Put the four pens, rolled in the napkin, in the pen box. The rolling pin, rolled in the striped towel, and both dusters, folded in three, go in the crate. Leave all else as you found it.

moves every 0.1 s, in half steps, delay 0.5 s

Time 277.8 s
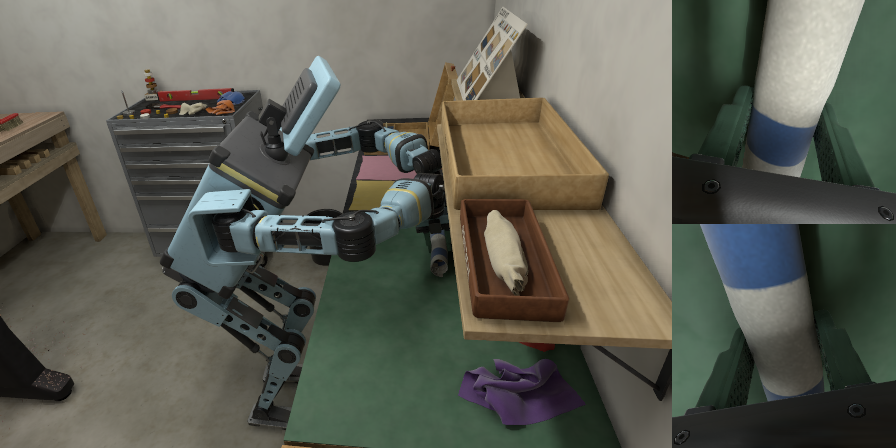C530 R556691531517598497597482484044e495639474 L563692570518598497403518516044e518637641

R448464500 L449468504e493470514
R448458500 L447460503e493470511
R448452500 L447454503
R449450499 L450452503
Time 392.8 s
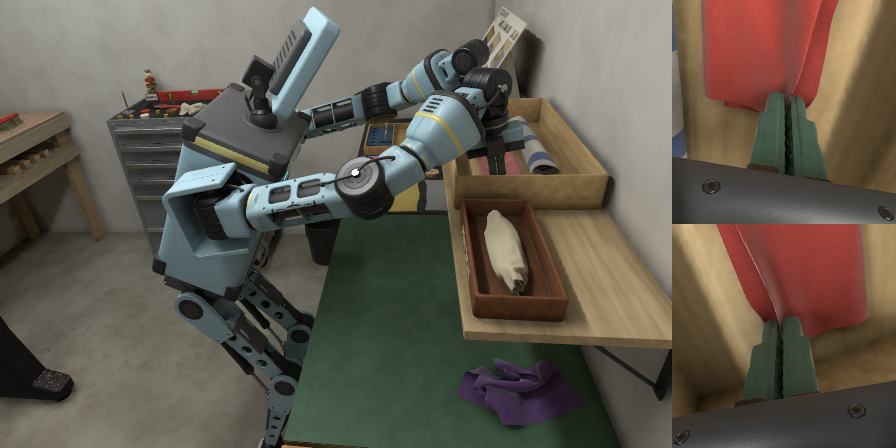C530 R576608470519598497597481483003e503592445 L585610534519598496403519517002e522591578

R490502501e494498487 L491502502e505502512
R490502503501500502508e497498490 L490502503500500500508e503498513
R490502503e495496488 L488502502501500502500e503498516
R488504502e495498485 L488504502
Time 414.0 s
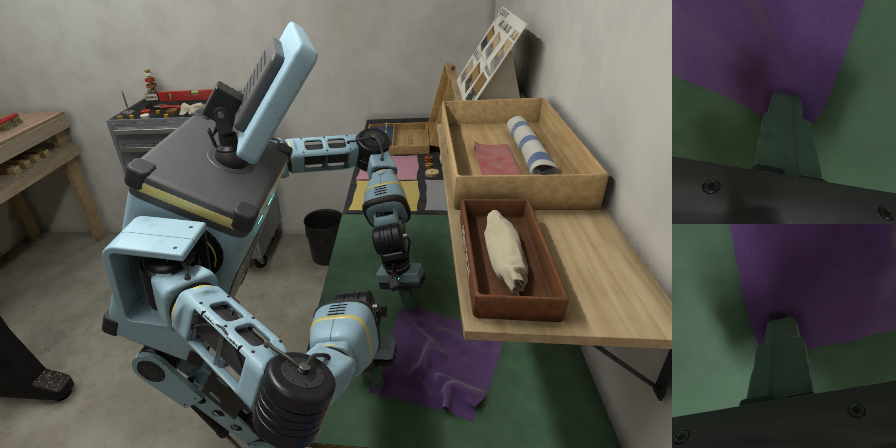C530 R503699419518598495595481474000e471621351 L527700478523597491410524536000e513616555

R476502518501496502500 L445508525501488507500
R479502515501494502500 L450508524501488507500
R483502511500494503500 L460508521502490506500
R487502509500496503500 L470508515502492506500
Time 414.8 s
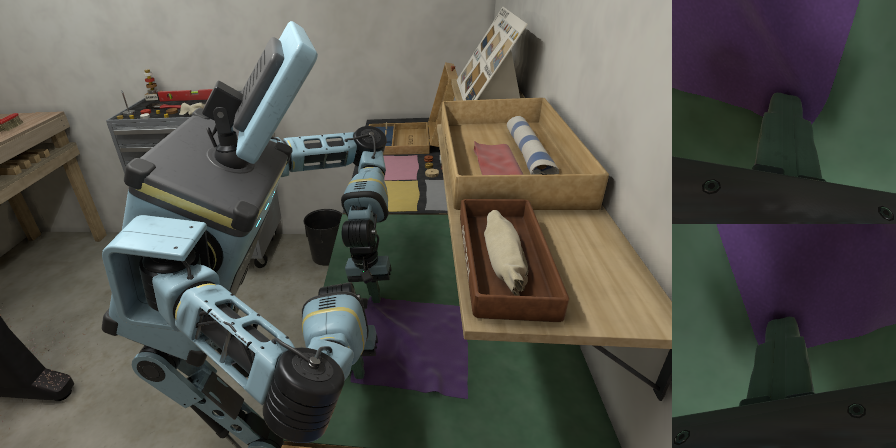C530 R493699426515599497597485481000e474623354 L506700489516599496403516520000e511618562

R500492500 L498498501
R500484500 L497488503
R500476500 L498478501
R502472499500500500514 L500472500500498500514
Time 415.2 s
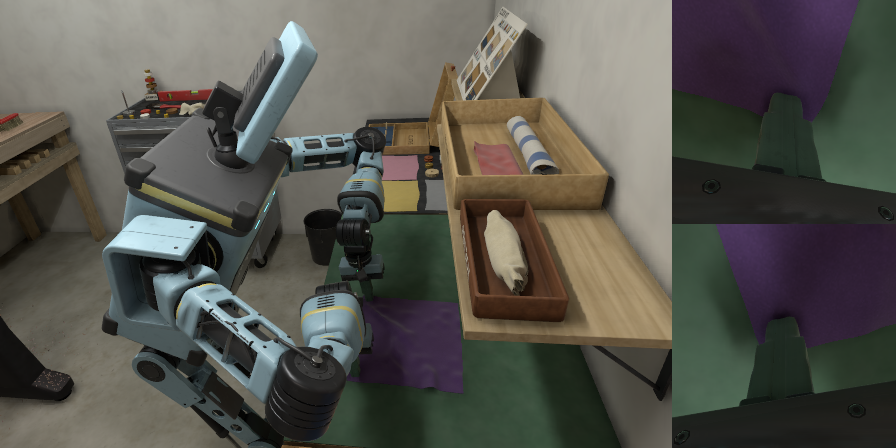C530 R492699427514599497597486482000e474623355 L503700490514599497403514518000e511618562

R509470498500500503513 L509470498500500503513
R517470499501500504518 L515468495501500504518
R529468497502500506500 L528466492501500507500e502470499
R537466494502500509509e503470500 L535466489501500507511
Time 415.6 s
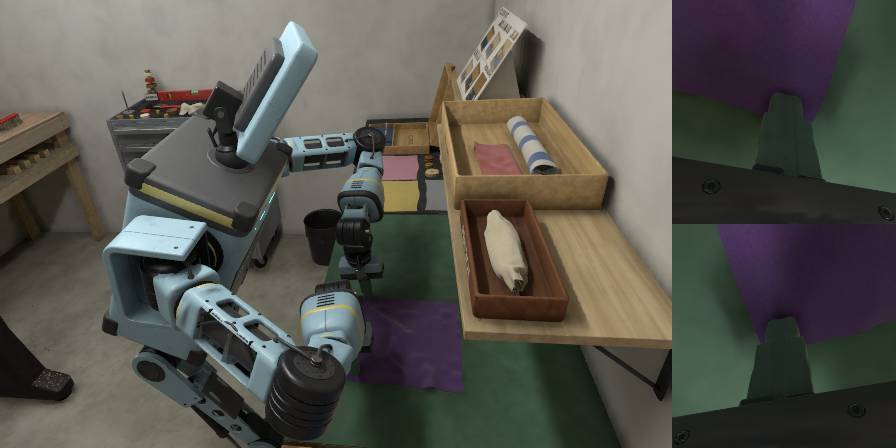C530 R492697427514599497597486482000e474621354 L503698490514599498403514518000e511617562

R544466494502500509500e505468503 L544466486501500507500
R550468494501500507509 L548468485502500509509
R550472494501500507500 L548472485502500509500
R547472494501500507509 L545472485501500507509
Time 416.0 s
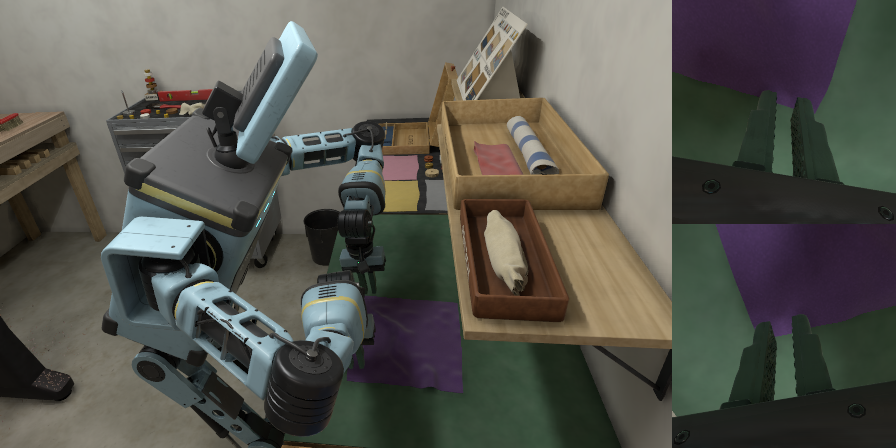C530 R494690427512599498598488482018e474617354 L505691490512599498402512518018e511612563

R540478495501500507500 L536480490502500506500
R530486495502500506500 L528484492502500506500
R517492499 L516492494
hold
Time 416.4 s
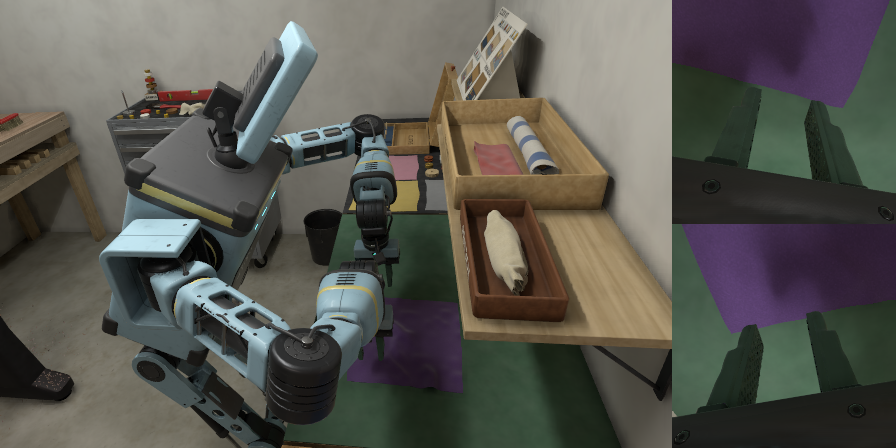C530 R504683425506600499598494482037e476612355 L515684487506600499402506518036e511607561

R500500500
hold
hold
hold
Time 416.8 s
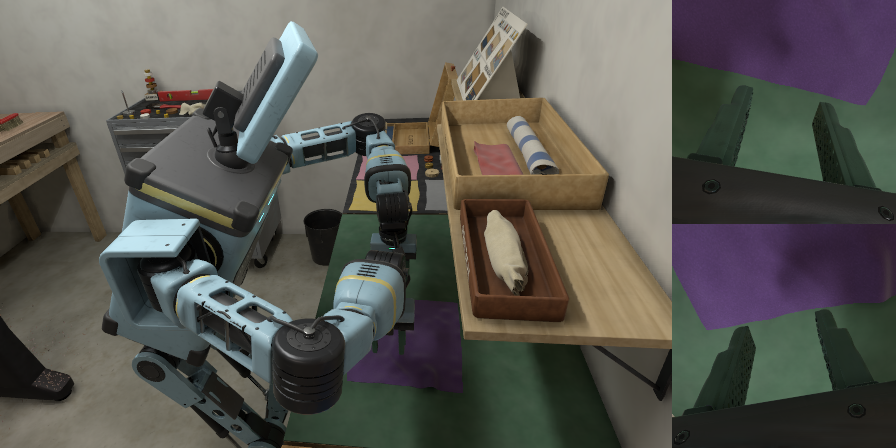C530 R511679424501600500598499482046e477610356 L522680485501600500402501518045e512606559

hold
R498502501
hold
hold
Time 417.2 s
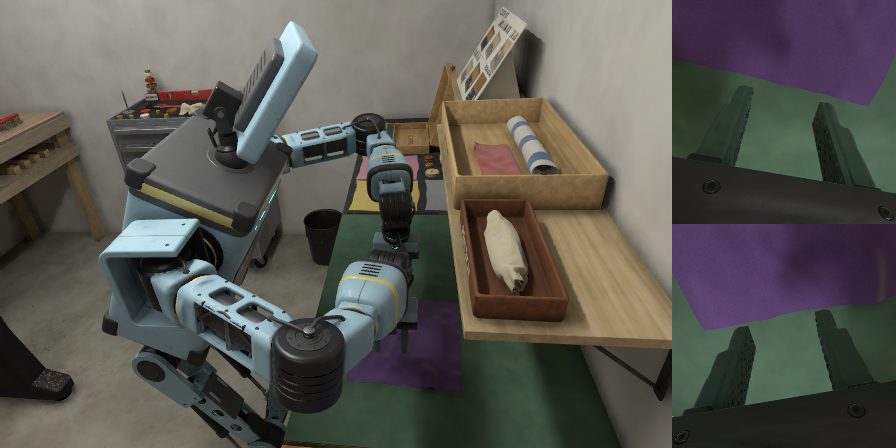C530 R512679424501600500598499482046e477610356 L522680485501600500402501518045e512606558

hold
R497512500 L496512501
R492526499 L490526501
R486538499 L486538502
R486542499 L486542502
R486544499 L486546502e502516496
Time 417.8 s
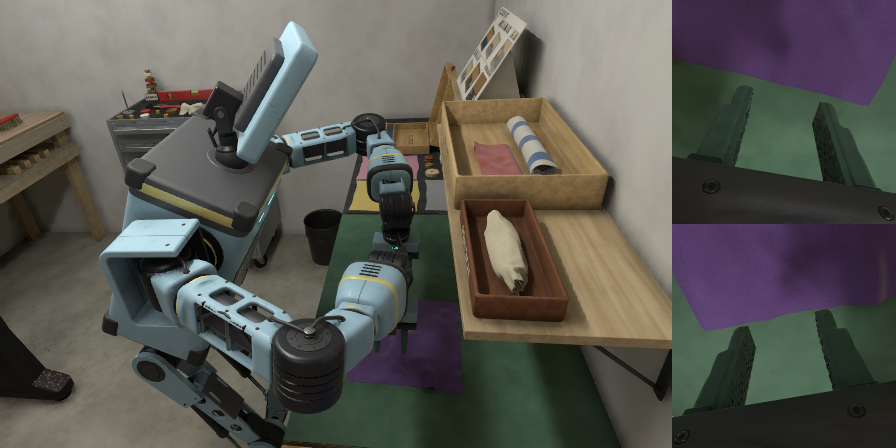C530 R511679425501600500598499482046e477611356 L522680485501600500402501518045e512606558

R487546500e501518504 L487546500
R490540498 L490540501
R494536500 L493536501
R497530500 L497532500
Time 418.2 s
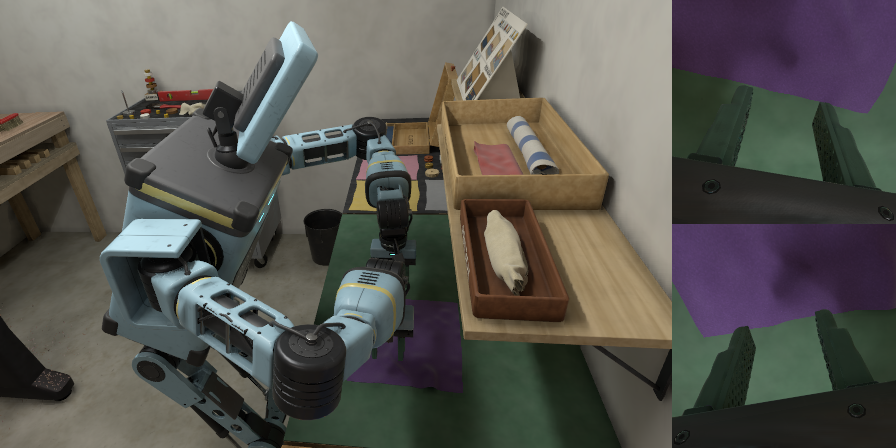C530 R509686424501600500598499482046e476615356 L520687485501600500402501518045e512610558

R498526501 L500524500
R500520500 L500520500
R500516500 L500514500
L500508500
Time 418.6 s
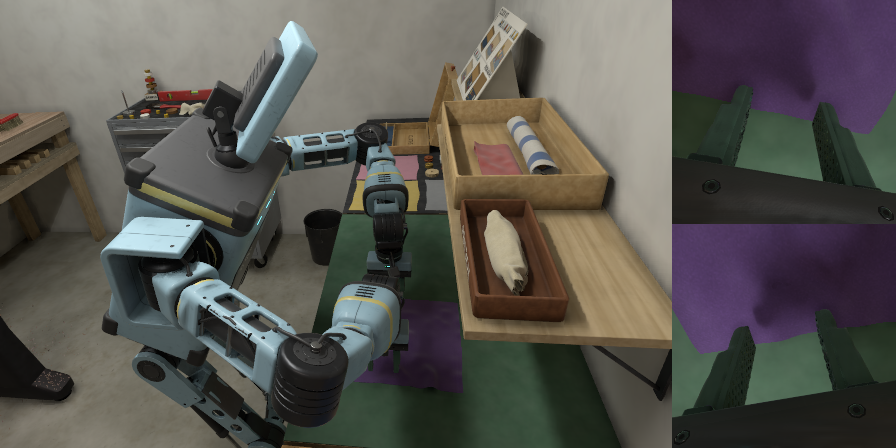C530 R507695424501600500598499482046e476618356 L517696485501600500402501518045e512614557

hold
hold
R499506498498500501494 L500508500500500500494
hold
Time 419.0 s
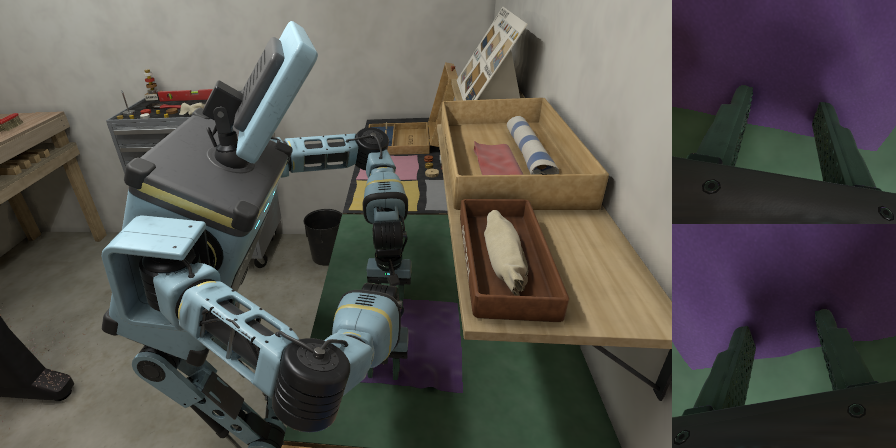C530 R507699424501600500598499482046e476621357 L517700485501600500402501518045e512617556

hold
hold
hold
L500506500499500498500
R502506499500500500494 L500506500499500498494
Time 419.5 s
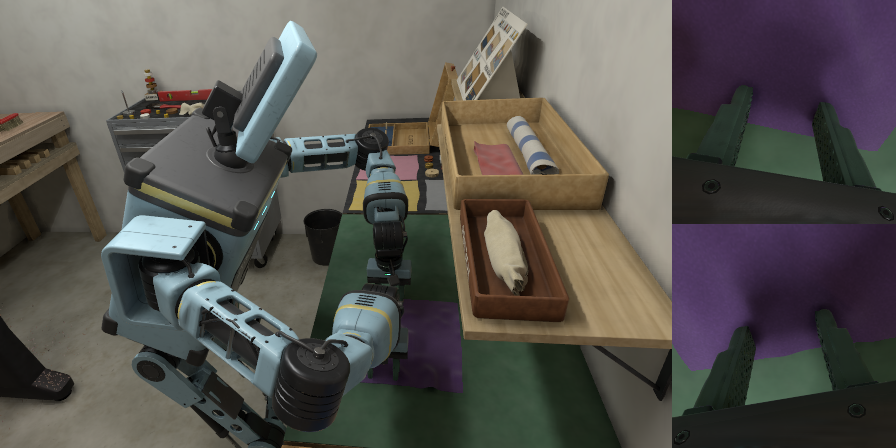C530 R507699424501600500598499483040e477621357 L517700485500600500402500518045e512617556

hold
R502506499500500500497 L503506500499500498497
hold
R502506499500500500495 L503508500500500500495
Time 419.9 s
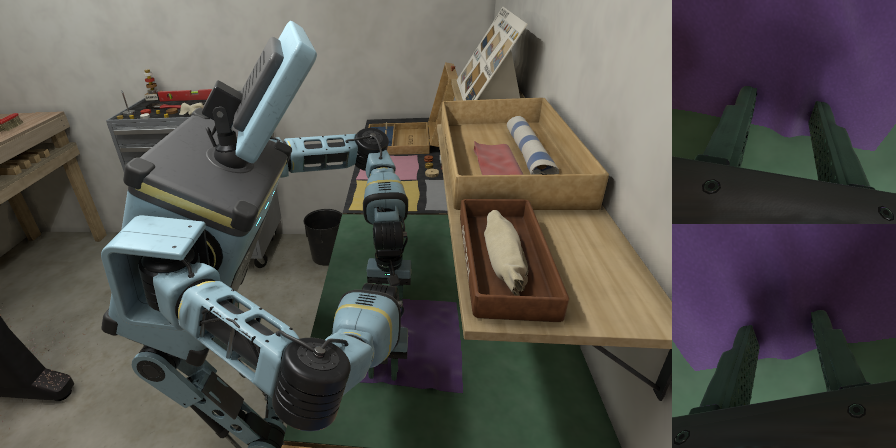C530 R507699424501600500598499483040e477621357 L517700485500600500402500518040e512617556

hold
hold
hold
R499506498500502500494 L503506500499498498493
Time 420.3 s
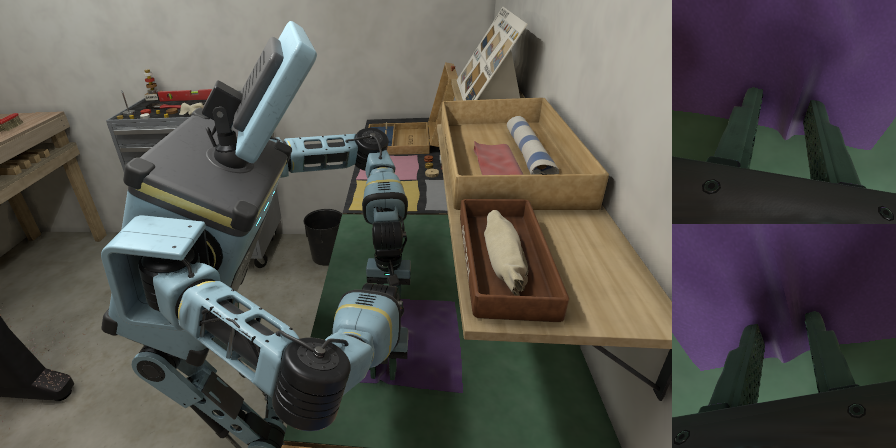C530 R507699424501600500598499483032e477621357 L517700485501600500402501518032e512617556

hold
R500506500500500500497
hold
R502506499500500500495 L501506502500500500493
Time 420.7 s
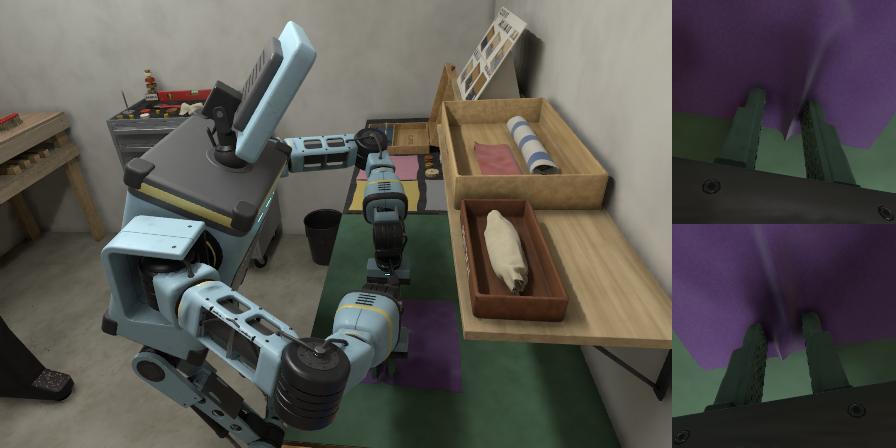C530 R507699424501600500598499483027e477621357 L517700485500600500402500518027e512617556

hold
hold
hold
R500506497500500500493 L503506500500500500493
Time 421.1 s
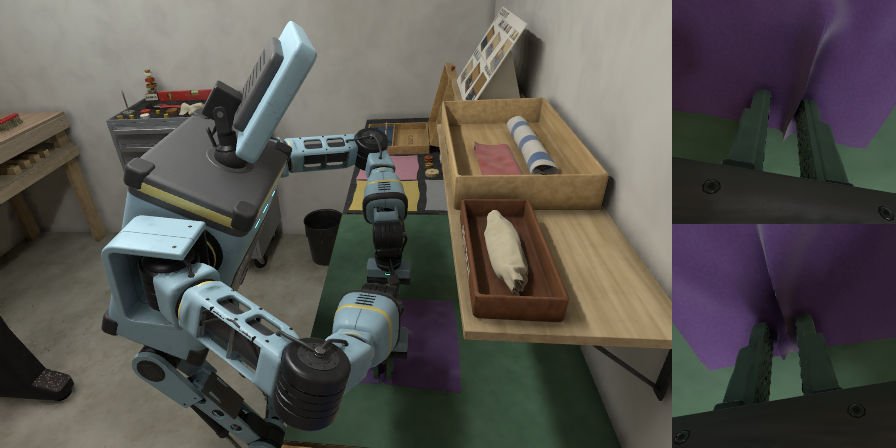C530 R507699424501600499598499482019e477621357 L517700485501600500402501517021e512617556

R500506497500500500493 L503506500500500500493
R500506497500500500495
R499506498501500502495
hold
hold
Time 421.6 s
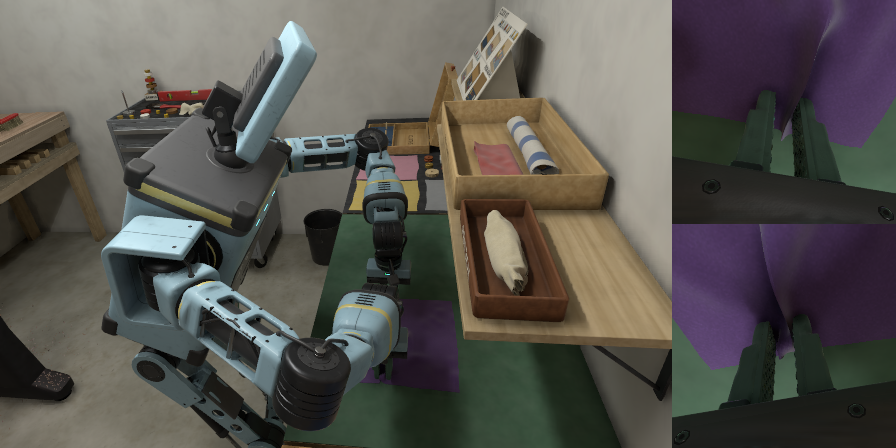C530 R507699424501600499598499482009e477621357 L517700485500600500402500518006e512617557

L501506502
R502506499500500500490
hold
hold
